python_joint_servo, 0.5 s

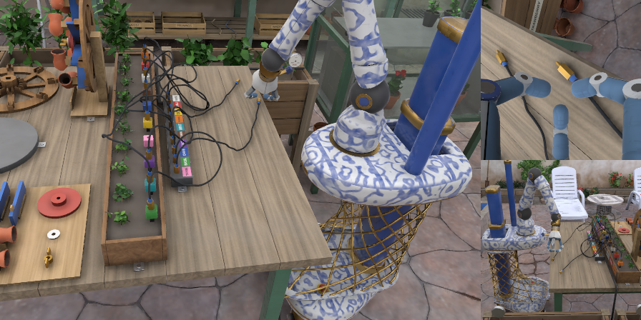R joints 43 18 9 138 -82 34 -39, 286 -320 54, -8 -57 -82, 17 80 -58, 26, tips 0 -21 133, 18 11 132, -18 10 132. Torso joints 491. Base. Camera 698 933 805, -22 -75 -63, -97 21 9
arm.servo_j([0.759, 0.313, 0.150, 2.416, -1.435, 0.588, -0.684])
arm.gripper.move(0.026)
arm.move_thumb(0.000, -0.021, 0.133)
arm.move_index(0.018, 0.011, 0.132)
arm.move_middle(-0.018, 0.010, 0.132)
torso.move(0.491)
base.move(0.000, 0.000, 0.000)

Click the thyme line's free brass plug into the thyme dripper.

arm.servo_j([0.742, 0.405, 0.117, 2.420, -1.623, 0.593, -0.549])
arm.move_index(0.019, 0.010, 0.133)
arm.move_middle(-0.019, 0.011, 0.132)
